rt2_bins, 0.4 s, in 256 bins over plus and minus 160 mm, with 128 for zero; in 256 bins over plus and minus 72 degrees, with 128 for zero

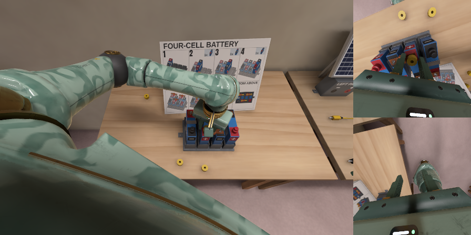R 393 -343 228, 1 0 -100, -83 -56 -1, 52. L 381 76 144, 0 0 -100, 0 100 0, 34. Base. Camera 98 35 647, 45 27 -85, 52 -86 0

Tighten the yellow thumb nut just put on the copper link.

0 128 128 128 128 128 128 135 128 128 128 127 128 212 176 128 128 128
